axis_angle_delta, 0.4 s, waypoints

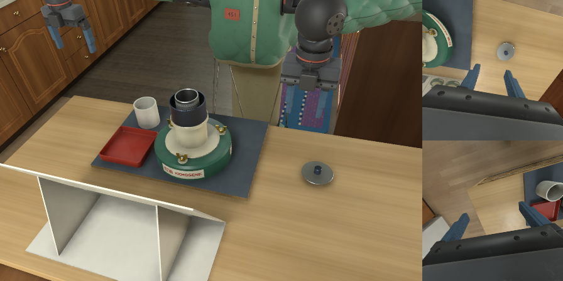R 653 -386 225, 0 0 -100, 0 100 0, 110. L 766 310 210, 0 0 -100, 0 100 0, 54. Camera 1367 336 663, -67 -29 -68, -34 94 -6

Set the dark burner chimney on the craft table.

right position: 0.0 -0.1 -0.1; rotation: -0.02 -0.99 0.12 0.1
left position: 0.9 -11.8 4.1; rotation: 0.35 0.93 -0.08 0.2; gripper: 11.0
